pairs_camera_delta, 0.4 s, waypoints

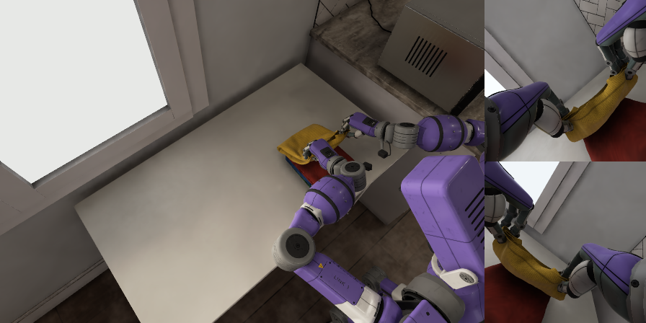R 373 -107 1141, -28 21 94, -67 -74 -3, 0, tips 16 36 125, 21 52 126, 2 50 126, -13 47 121. L 249 -25 1095, -21 16 96, 43 90 -6, 2, tips 16 -35 125, 22 -52 126, 6 -52 127, -13 -47 122. Base. Camera 1114, -1 -50 -87

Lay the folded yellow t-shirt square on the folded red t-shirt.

R: position x=+27 y=+53 z=+26 rotation rx=+3.1 ry=-2.1 rz=+1.2 thumb thumb_x=+4 thumb_y=+35 thumb_z=-17 index index_x=-2 index_y=-24 index_z=-12 middle middle_x=+3 middle_y=-10 middle_z=-6 ring ring_x=+0 ring_y=+0 ring_z=+0 | L: position x=+27 y=+53 z=+27 rotation rx=+2.9 ry=-1.9 rz=+1.1 grip=-2 thumb thumb_x=+3 thumb_y=-34 thumb_z=-16 index index_x=-4 index_y=+24 index_z=-12 middle middle_x=-1 middle_y=+12 middle_z=-6 ring ring_x=+0 ring_y=-1 ring_z=+0
